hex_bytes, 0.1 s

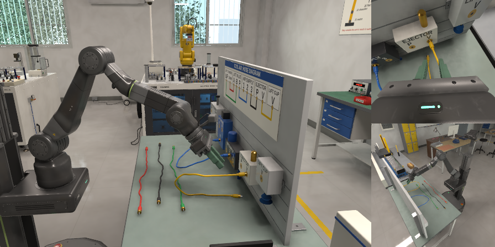R 121 414 837, 65 75 -12, -18 0 -98, 28. Base. Camera 570, 0 31 95, 100 0 0

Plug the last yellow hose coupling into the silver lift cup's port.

7CB7B3834782808887BE1800800800
